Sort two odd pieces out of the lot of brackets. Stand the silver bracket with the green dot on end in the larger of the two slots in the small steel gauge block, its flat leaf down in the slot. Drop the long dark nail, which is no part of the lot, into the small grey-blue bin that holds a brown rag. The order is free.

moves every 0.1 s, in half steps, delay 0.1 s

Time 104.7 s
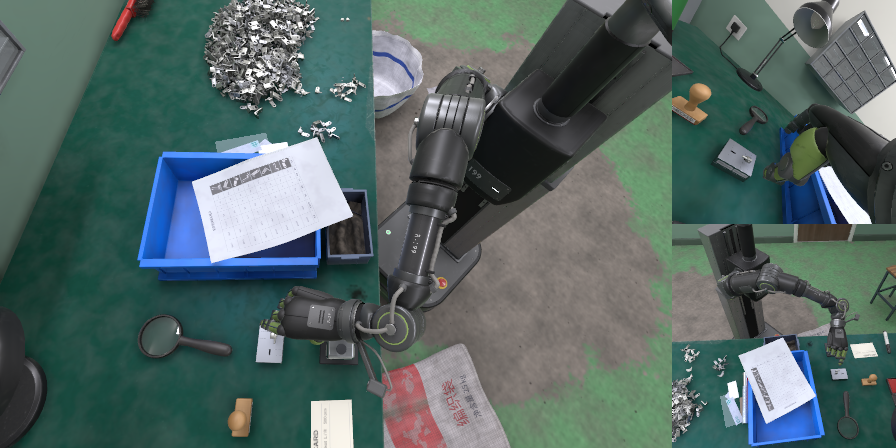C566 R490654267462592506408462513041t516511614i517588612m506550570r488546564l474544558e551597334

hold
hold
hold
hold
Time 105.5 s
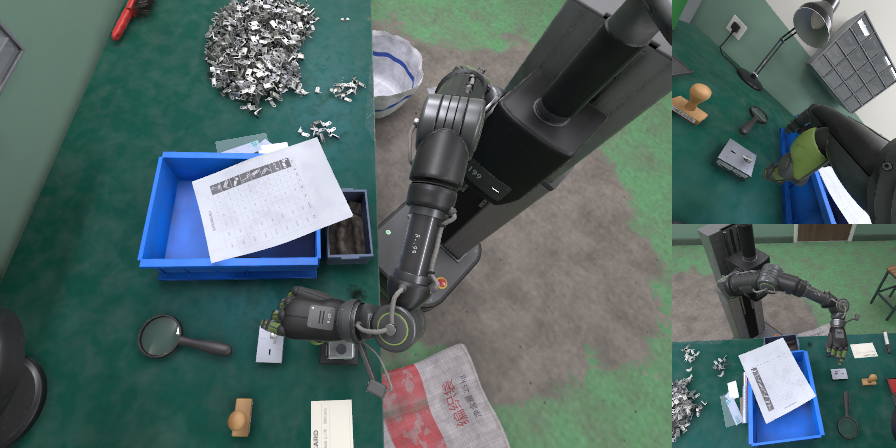C566 R490654267463592506408462513041t516511614i517588612m506550570r488546564l474544558e551597334

hold
hold
hold
hold
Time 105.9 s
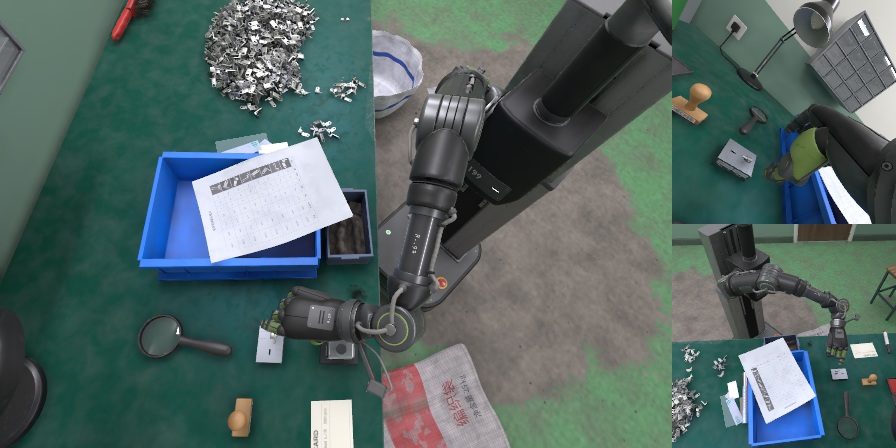C566 R490654267463592506408462513041t516511614i517588612m506550570r488546564l474544558e551597334

done
